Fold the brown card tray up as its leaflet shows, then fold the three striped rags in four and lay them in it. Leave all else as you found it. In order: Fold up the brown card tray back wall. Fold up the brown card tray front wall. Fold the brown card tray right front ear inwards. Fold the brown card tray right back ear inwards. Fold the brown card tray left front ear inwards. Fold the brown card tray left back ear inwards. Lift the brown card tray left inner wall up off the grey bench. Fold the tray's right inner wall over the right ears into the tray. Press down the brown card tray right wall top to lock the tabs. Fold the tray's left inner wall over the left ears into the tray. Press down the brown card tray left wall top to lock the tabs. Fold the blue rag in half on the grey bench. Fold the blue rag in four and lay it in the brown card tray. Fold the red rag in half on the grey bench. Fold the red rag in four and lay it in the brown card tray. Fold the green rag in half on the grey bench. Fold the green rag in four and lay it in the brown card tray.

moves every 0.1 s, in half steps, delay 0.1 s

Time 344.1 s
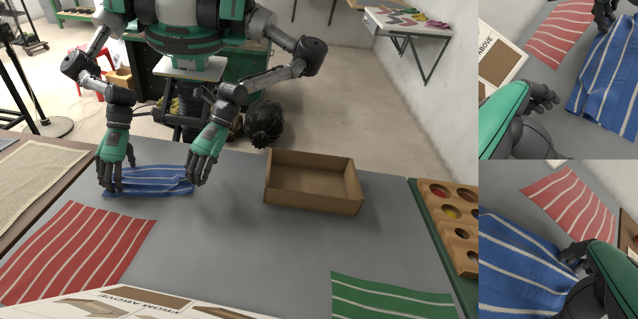C540 R428637390500600503488503401088t515498624i521597625m504605624r488596622l472597606e371595475 L484627388500600500557500582082t515502624i521404626m504405625r488405622l472403606e561572465

R501502508i500497501m500493502
R501502508m500493501
R499502508i501498500m501493501
R500504506m501493501
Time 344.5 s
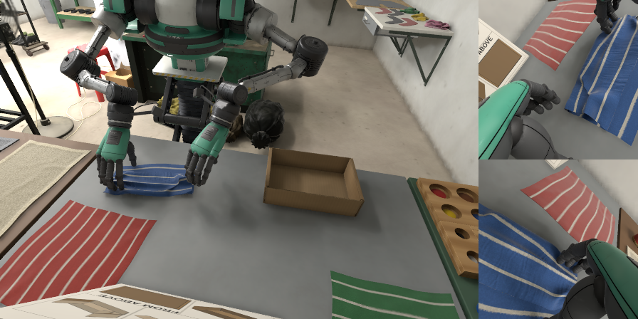C540 R429636392500600503488503401083t515498624i521595626m504598625r488596622l472597606e371595475 L484627388500600500557500582082t515502624i521404626m504405625r488405622l472403606e561572465

R500504504
Rm500495501
Ri500501500
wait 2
R500496502t500507500i499493500m500494500r500496500l500495502
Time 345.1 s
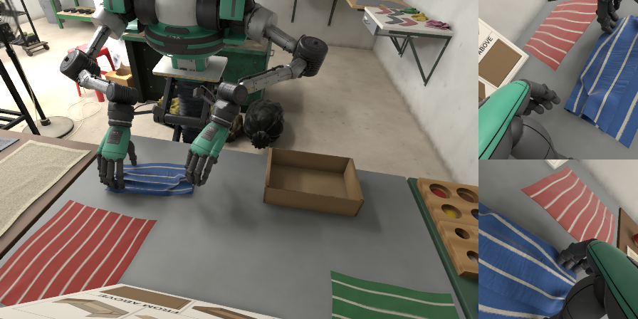C540 R429636392500600502489502401081t515498624i522594625m504595625r488596622l472597606e370595475 L484627388500600500557500582082t515502624i521404626m504405625r488405622l472403606e561572465

R500488502t500512500i499488500m500489500r500490500l500490503
R500482502t500513500i500488500m500488500r500489500l500490503
R500478500t500502500i500499500m499500500
R498484498t501509500i500496500m500498500r500492500l500494500
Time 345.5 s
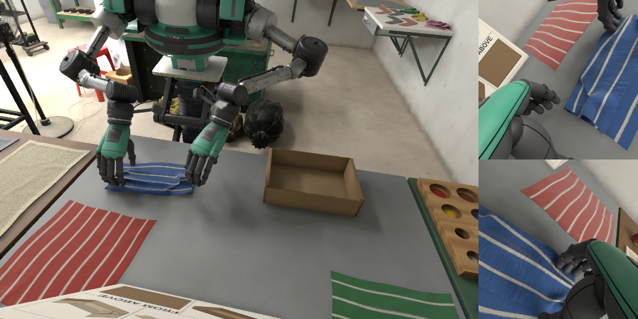C540 R429634392500600503488503401059t515510624i521583625m504584626r488586622l472587609e370595475 L484627388500600500557500582082t515502624i521404626m504405625r488405622l472403606e561572465

R498492494t500501500m500497500r500499500l500499500 L500500500
R497500492498500500500t500504500r500496500l500497500
R497500492t500499500i500499500m500499500
R497500492t501512499i500494499m500498499
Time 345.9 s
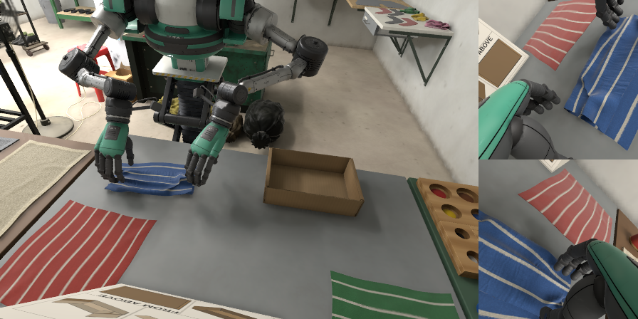C540 R428633391500600503489503401054t515512624i521580625m504582626r488582622l472584609e370594474 L484627388500600500557500582082t515502624i521404626m504405625r488405622l472403606e561572465

R499498492498500500500t500501500i500499500m500498500
R499498492t500506500i500496500m500497500e498492496
R498500494498500500500t499496500i500502500m500499500
R496500494t500497500
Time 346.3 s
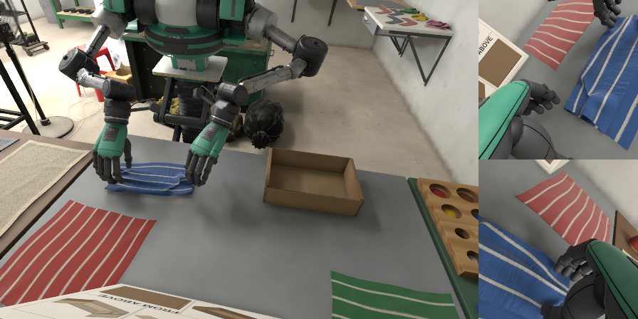C540 R428633389500600502488502401046t515518624i521577625m504579625r488580622l473582610e370593474 L484627388500600500557500582082t515502624i521404626m504405625r488405622l472403606e561572465

R496502494498500500500i500502500
R498504494
R500510498
R500514502
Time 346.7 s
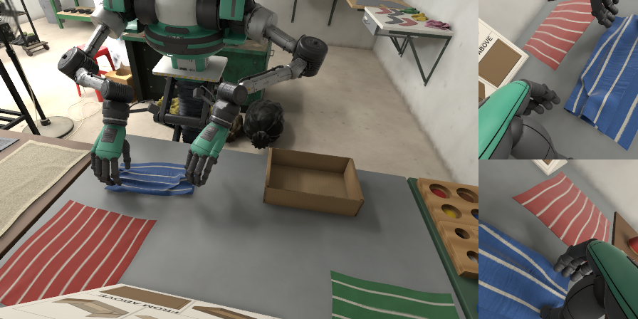C540 R427633388500600501488501401050t515515624i521579625m504580625r488580622l473582610e370593474 L484627388500600500557500582082t515502624i521404626m504405625r488405622l472403606e561572465

R500514502
R500514500
R500514500
hold
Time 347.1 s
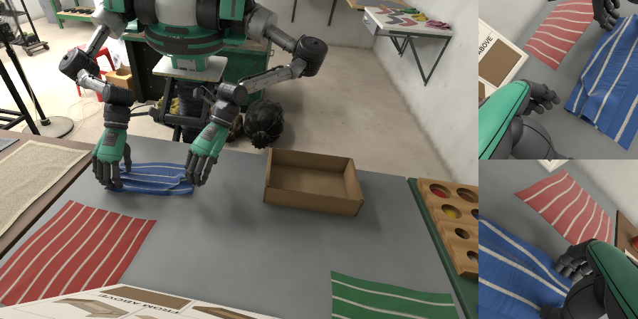C540 R427636388500600501488501401050t515514624i521579625m504580625r488580622l473582610e371594474 L484627388500600500557500582082t515502624i521404626m504405625r488405622l472403606e561572465

hold
hold
R500504502t500497500i500504500m500503500r500503500l500502500
R500504504t500490500i500510500m500510500r500509500l500508499
R500504506t500482500i500518500m500517500r500514500l500510498
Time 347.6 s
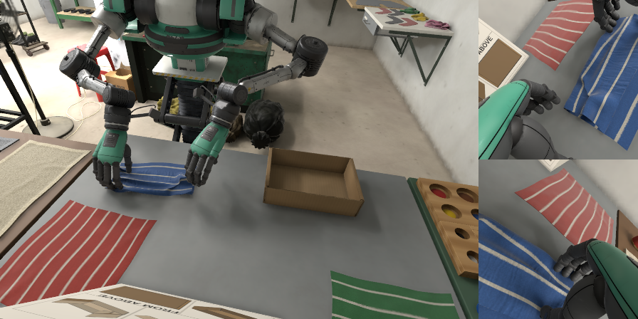C540 R427637388501600500488500401054t515513624i521582625m504582625r488583622l472585609e371594475 L484627388500600500557500582082t515502624i521404626m504405625r488405622l472403606e561572465

R499504508t500480499i500519499m500519500r500512499l500508498
R500504506t500483499i501516499m500515500
R500504506t500489498i501511498m500509499
R500504506t500498500i501503500m500503500r500499500l500502500
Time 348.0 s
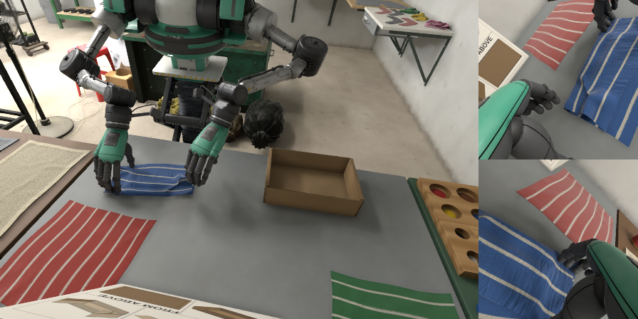C540 R428637390500600500489500401094t515492623i521602625m504601625r488595621l472593608e370595475 L484627388500600500557500582082t515502624i521404626m504405625r488405622l472403606e561572465

R502504506t500515502i500491502m500495501r500497500l500500501
R502502506500500500500t501527502i499484502m500490501
R502504506t500505501i500494501m500493501r500501500l500501499
R500504506t500501500m500499500r500501500l500501500
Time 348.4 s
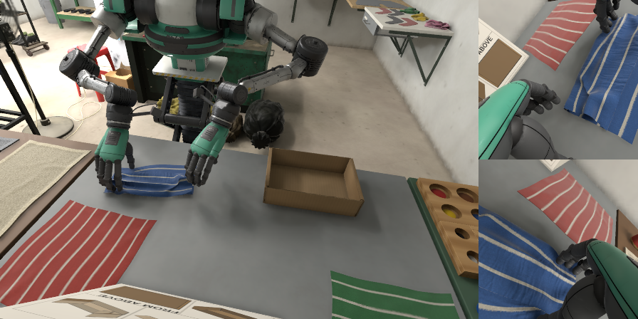C540 R428637390500600500489500401071t515508625i521592626m504596625r488592621l473593608e370595476 L484627388500600500557500582082t515502624i521404626m504405625r488405622l472403606e561572465

R500506506t500508499i500496500m500496500r500497500l500498501
R499506508t501514499i500492500m500494500
R499506508t501510499i500494500m500495500
Ri500495499m500495500r500494500l500495501
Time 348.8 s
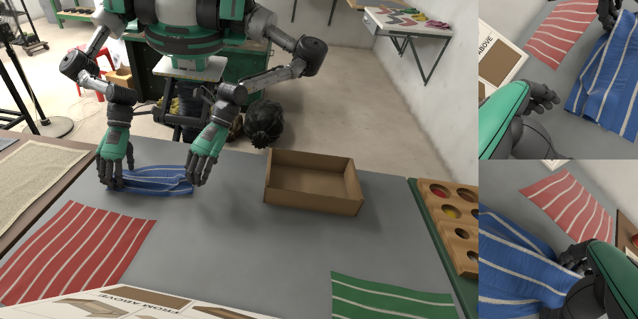C540 R428637392500600499489499401058t515516624i521588626m504591625r488590621l473591608e369596476 L484627388500600500557500582082t515502624i521404626m504405625r488405622l472403606e561572465

Ri500496499m500495500r500492500l500493501
Rt500499500m500495500l500493500
Ri500497500m500495500r500495500l500495500
Rr500496500l500497500
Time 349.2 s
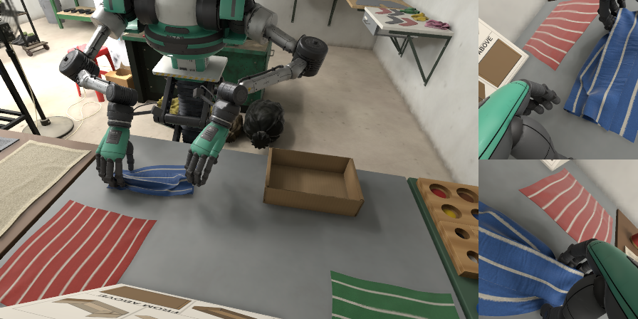C540 R428637392500600499489499401054t516516624i521584625m504587625r488582621l473583609e369596476 L484627388500600500557500582082t515502624i521404626m504405625r488405622l472403606e561572465

R500504502l500498500
Rm500498500r500498500l500498500
Rr500498500
hold
R500502502t499494501i500503501m500503501r500504501l499504500
R500500502t499484501i500508501m500511501r499515501l499514498
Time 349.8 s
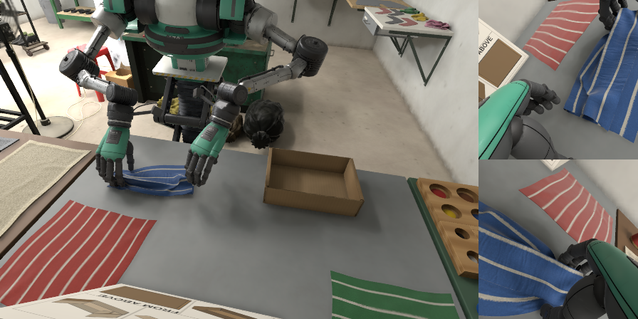C540 R428637392500600499488500401054t515515624i521584625m504585625r488579622l473581609e369596476 L484627388500600500557500582082t515502624i521404626m504405625r488405622l472403606e561572465

Rt500477500i500517500m500517500r500519500l500517496
R500502502t500480499i500514500m500516500r500517499l500516495
R500502504t501485497i500509499m500512499r500512499
Rt500491497i500504499m500507499
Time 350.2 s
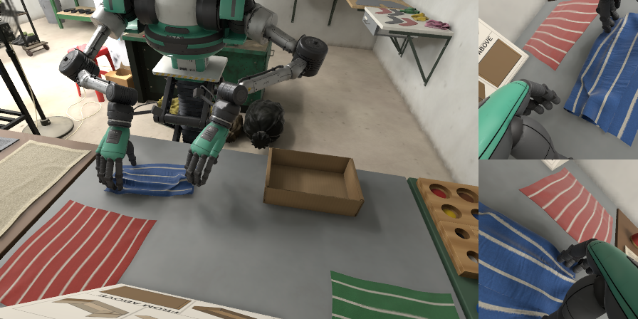C540 R428637392500600500488500401095t515492624i521600626m504603625r488600622l472600604e369596476 L484627388500600500557500582082t515502624i521404626m504405625r488405622l472403606e561572465

Rt500496499
R500500502t500501501m500502500
R500500504t500504502m500500501
R500500504
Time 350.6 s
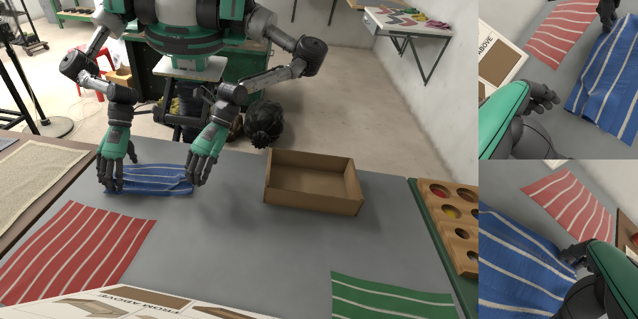C540 R428637393500600500489500401096t515489623i521603625m504607625r487603622l472601604e369596477 L484627388500600500557500582082t515502624i521404626m504405625r488405622l472403606e561572465

R500500504m500498501
Ri500499500m500497500
R500500504m499496500
Rm499496500
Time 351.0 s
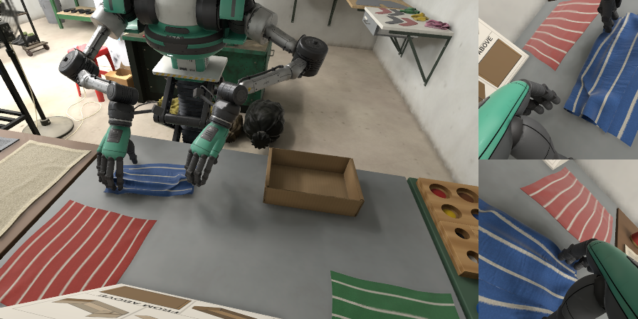C540 R428637393500600500488500401096t515492624i521602625m504605625r487603622l472601604e368596477 L484627388500600500557500582082t515502624i521404626m504405625r488405622l472403606e561572465

R500500504m500496501
hold
hold
R500502504
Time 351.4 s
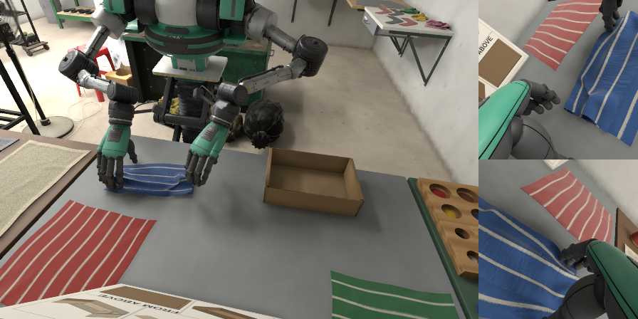C540 R428637394500600500488500401096t515492624i521602625m504603625r487603622l472601604e368596477 L484627388500600500557500582082t515502624i521404626m504405625r488405622l472403606e561572465

Rm500498500
R500502504
hold
hold
hold
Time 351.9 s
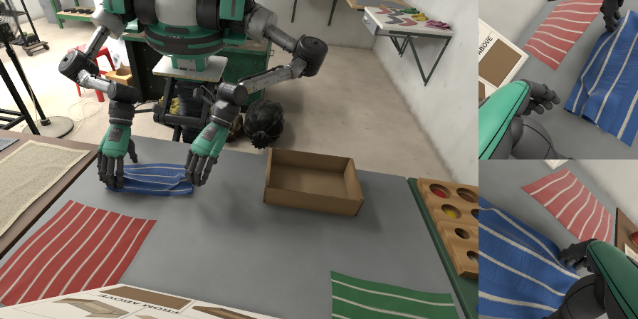C540 R428637394500600500489500401095t515492624i521602625m504602625r487603622l472601604e368596478 L484627388500600500557500582082t515502624i521404626m504405625r488405622l472403606e561572465

R500490500
R500478500
R500468500
R502470500m500501500
R502480500
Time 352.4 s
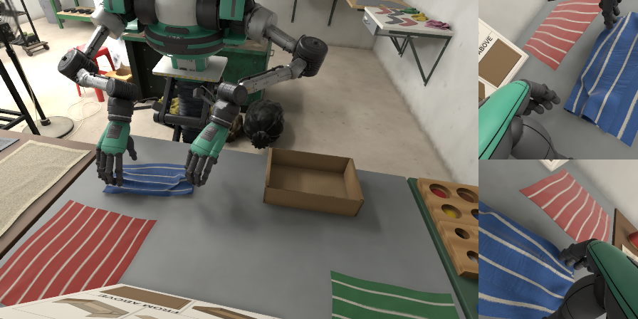C540 R428633394500600500488500401095t515492624i521602625m504601625r487603622l472601604e368595477 L484627388500600500557500582082t515502624i521404626m504405625r488405622l472403606e561572465

hold
hold
hold
R498500498t500506500i500493500m500495500r500494500l500498501
R498498494t500512500i500488500m500489500r500489500l500494503
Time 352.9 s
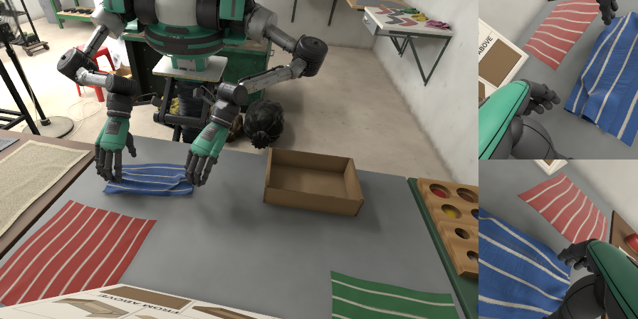C540 R428631394500600500488500401093t515493624i521600625m504601625r487602622l472601604e368595476 L484627388500600500557500582082t515502624i521404626m504405625r488405622l472403606e561572465

R499498490t500512500i500487500m500488500r500488500l500493503
R499498490t500511500i500488500m500488500r500488500l500493503
R499500490t500511500i500494500m500488500r500488500l501493503
R499500492t500506500i500495500m500495500r500495500l500490502
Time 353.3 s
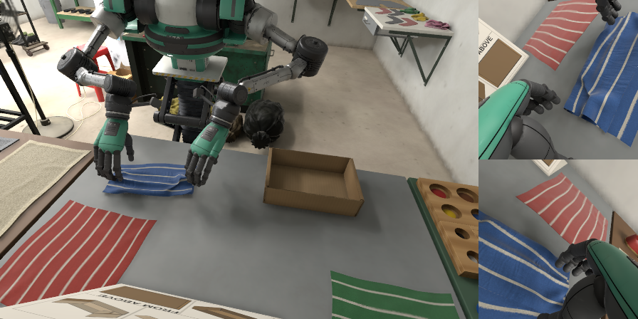C540 R428631392500600500489500401066t515506625i521586625m504588625r488588622l472594607e368594476 L484627388500600500557500582082t515502624i521404626m504405625r488405622l472403606e561572465

R499498492t500504500i500496500m500495500r500495500
R499498492t500502500i500498500m500499500l500493500
R499498490t500513499i500493500m500495499l500498500
R499500490t500499500i500499500m500499500
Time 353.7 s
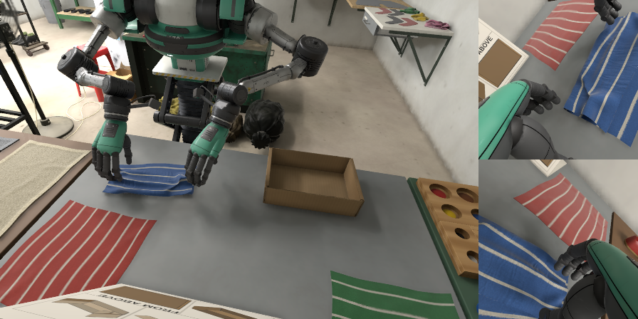C540 R427631390500600500488500401052t515514624i521581625m504581625r488581622l473583609e369594475 L484627388500600500557500582082t515502624i521404626m504405625r488405622l472403606e561572465

R499498490t500510499i500493500m500496500
R499500492t500495500i500502500m500501500
R498506496e500494496
R500512500e498498498
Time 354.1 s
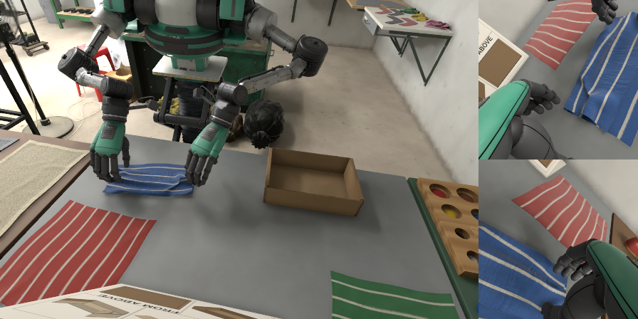C540 R427631389500600500489500401049t515516624i521579625m504580625r488581622l472583609e370593474 L484627388500600500557500582082t515502624i521404626m504405625r488405622l472403606e561572465

R500514500t500498500
R500514500
R500514500
R500514502
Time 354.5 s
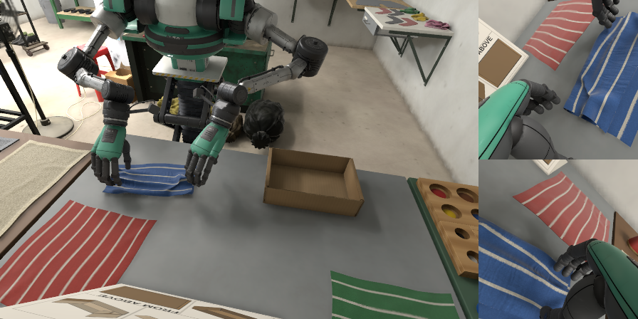C540 R427634389500600500489500401052t515513624i521580625m504581625r488581622l472583609e370594474 L484627388500600500557500582082t515502624i521404626m504405625r488405622l472403606e561572465

R500516502
R500514500
hold
R500502500
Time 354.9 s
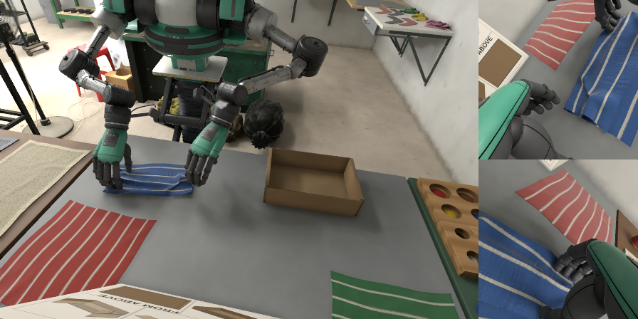C540 R427637389500600500489500401052t515513624i521580625m504580625r488581622l472583609e370595475 L484627388500600500557500582082t515502624i521404626m504405625r488405622l472403606e561572465

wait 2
R500502502t500494500i500506500m500506500r500505500l500505500
R500502506t500486500i500514500m500514500r500511500l500510498
R499502508t500480500i500519499m500519500r500514500l500512497
R499502508t500481499i500515499m500517500
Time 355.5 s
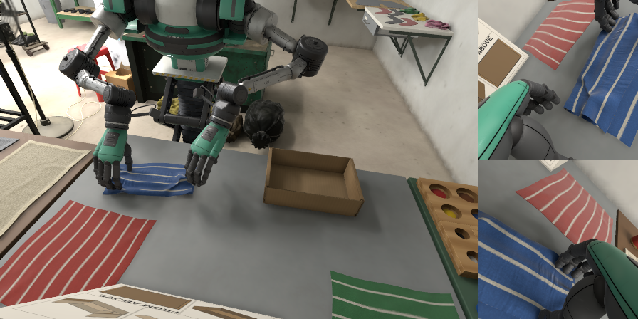C540 R427637389500600500489500401073t515503625i521591626m504593625r487591622l472592608e370595475 L484627388500600500557500582082t515502624i521404626m504405625r488405622l472403606e561572465

R502502506t501485498m500512499
R502502506t500496499i500501500m500504500r500499500l500499500
R502500506t500512502i500491501m500494500r500495500l500496502
R500500506t500527503i500484502m500488501
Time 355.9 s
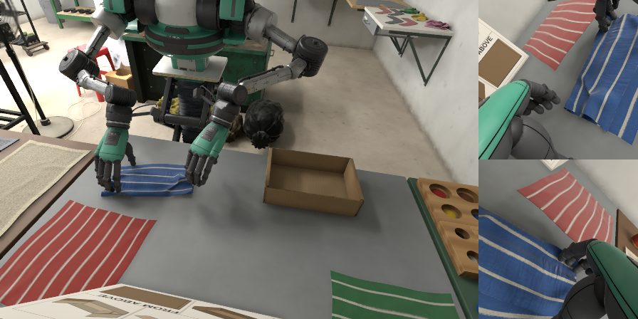C540 R427637391500600500488500401092t515493624i521598625m504602625r488593622l472594607e369595476 L484627388500600500557500582082t515502624i521404626m504405625r488405622l472403606e561572465

R499500508t501539500i500479501m500485500
R499502508t501530498l500498501
R500504506t501513498i500492499m500493500r500495500l500496501
R500504506t501508497i500486498m500484500r500490500l500490501
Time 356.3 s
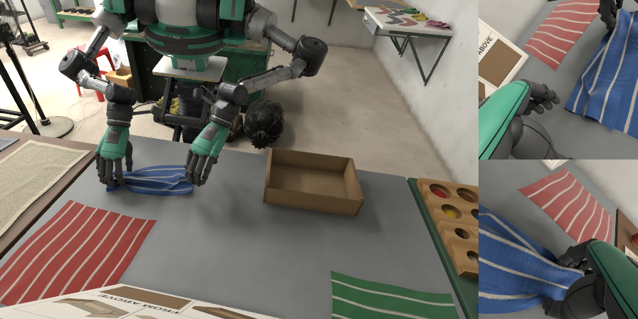C540 R428637392500600500488500401039t516529624i521579626m504587625r488590622l472591609e369596476 L484627388500600500557500582082t515502624i521404626m504405625r488405622l472403606e561572465

Rt500500499i500490499m500486500r500485500l500486501
Rt499498499i500493499r500484500l500484500
Rt499496501i500497500m500495500r500486500l500487500
R500502500t499496501i500499500r500491500l500491500
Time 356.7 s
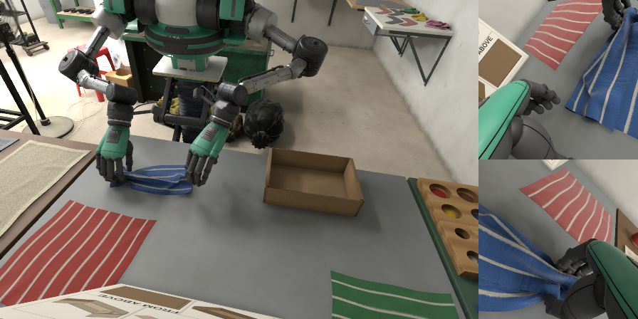C540 R428637392500600500488500401029t515528623i521569625m504573625r488571622l472573609e369596477 L484627388500600500557500582082t515502624i521404626m504405625r488405622l472403606e561572465

Rt500497501r500495500
Rm500499500r500497500l500497500
Rm500499500
Rt500499500r500498500
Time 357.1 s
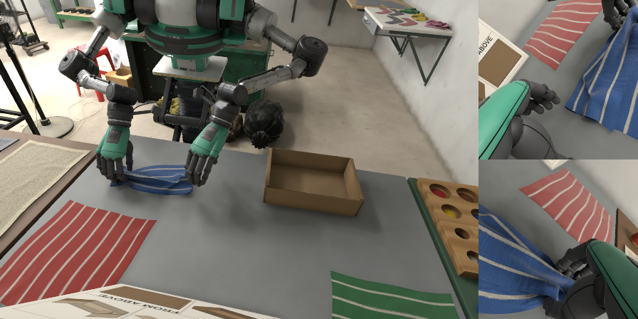C540 R428637392500600500488500401030t515525624i521569625m504572625r488566622l472568610e369596477 L484627388500600500557500582082t515502624i521404626m504405625r488405622l472403606e561572465

hold
Rt500499500
R500502502t500492502i500507502m500507502r500508502l499507501
Rt500477502i500519503m500522503r500522503l498524499
R500502504t500467499i500531500m500531501r500531501l499529496
Rt500470497i500533497m500527500r500531498l501527492
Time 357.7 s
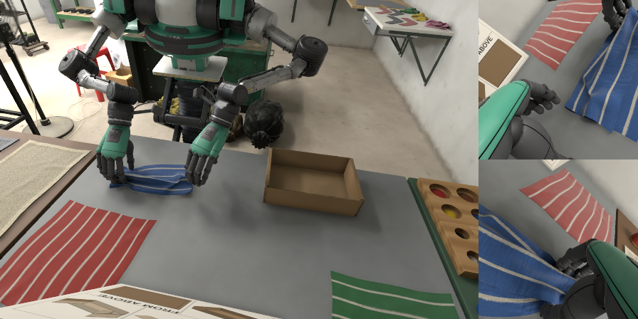C540 R428636393500600499489499401068t515504626i521586628m504589627r487585625l471588609e369596477 L484627389500600500557500582082t515502624i521404626m504405625r488405622l472403606e561572465

R498506502t500481496i500523495m500524497r500521497l501516493
R498504502t500493498i500509497m501517496r500512498l501508496
Rt500499500i500501500l500503498
R500500502i500498501
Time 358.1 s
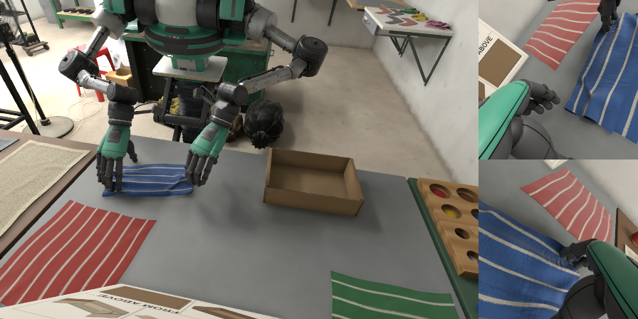C540 R428637393500600500488500401096t515487623i521607623m504614623r487607622l472604602e368596477 L484627388500600500557500582082t515502624i521404626m504405625r488405622l472403606e561572465

R502498502m500497501
R502498504m500493502
Rm499492502
hold
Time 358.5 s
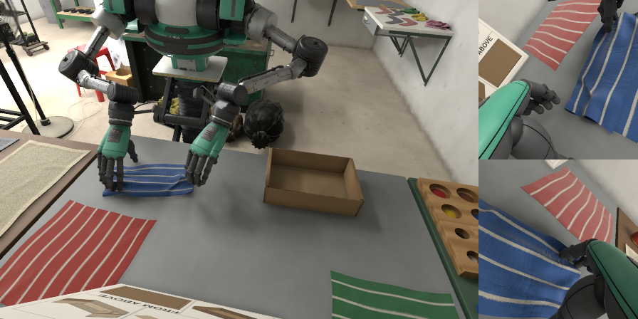C540 R428637394500600500488500401096t515487623i521606624m504609624r487607622l473601604e368596477 L484627388500600500557500582082t515502624i521404626m504405625r488405622l472403606e561572465

R500500504m500496501
Rm500497501
R500500504
hold
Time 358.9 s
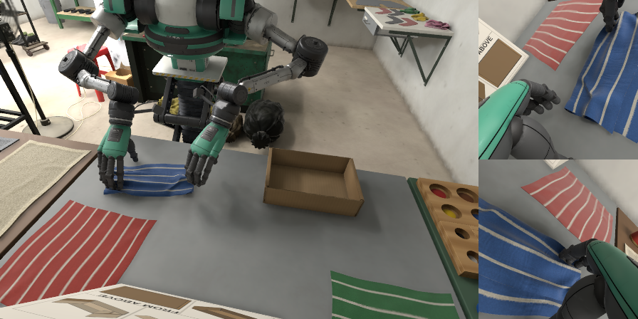C540 R428637394500600500489500401096t515487623i521606624m504607625r487607622l473601604e368596477 L484627388500600500557500582082t515502624i521404626m504405625r488405622l472403606e561572465

R500500504m500498501
hold
R500500504
hold
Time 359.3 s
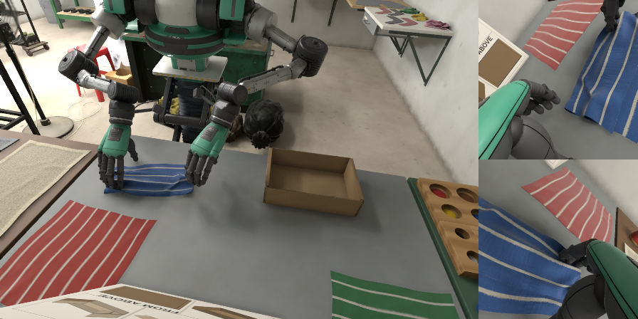C540 R428637395500600500488500401096t515487623i521606624m504606626r487607622l473601604e368596478 L484627388500600500557500582082t515502624i521404626m504405625r488405622l472403606e561572465

R500502504
hold
Rm500498500
hold
